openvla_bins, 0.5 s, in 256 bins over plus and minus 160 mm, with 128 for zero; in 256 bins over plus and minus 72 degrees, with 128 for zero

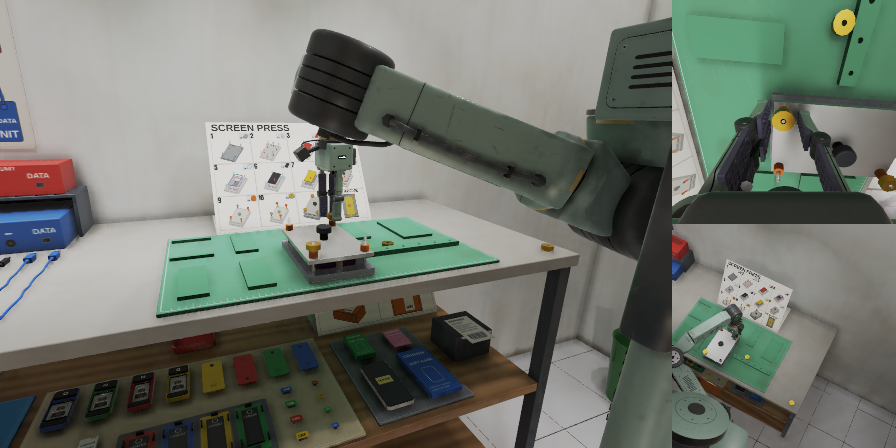R -7 -30 809, -1 96 28, 43 26 -86, 31. Base. Camera 284, 1 -96 -28

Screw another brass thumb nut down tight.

128 128 128 129 64 109 67 128 128 128
